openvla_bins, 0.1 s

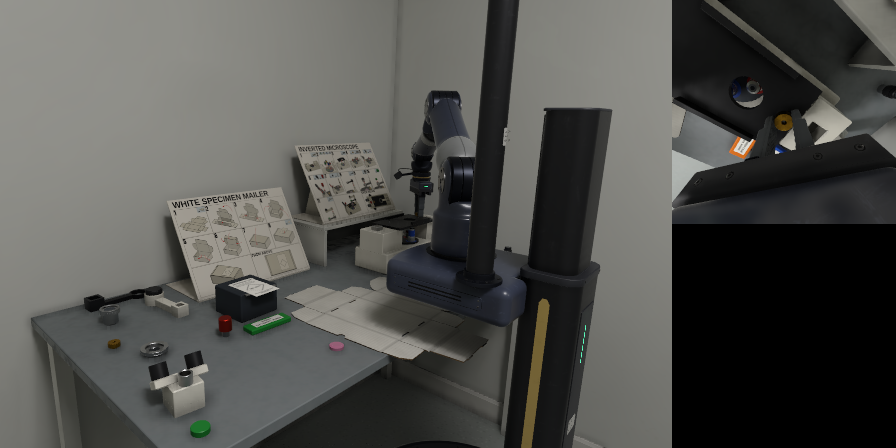R 309 -43 1733, -2 97 22, -15 -22 96, 24. Base. Camera 1265, 2 -97 -22

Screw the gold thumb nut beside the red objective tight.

128 128 128 128 127 128 49 128 128 128
